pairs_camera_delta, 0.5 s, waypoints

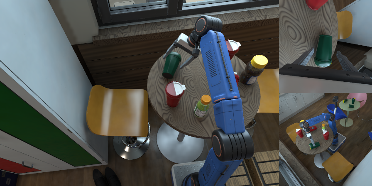R 186 -172 1034, -40 41 82, -87 -46 -19, 100. Camera 1907, -7 -51 -86

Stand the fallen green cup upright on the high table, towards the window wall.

position x=-2 y=+1 z=+35 rotation rx=+0.2 ry=+1.1 rz=-2.0
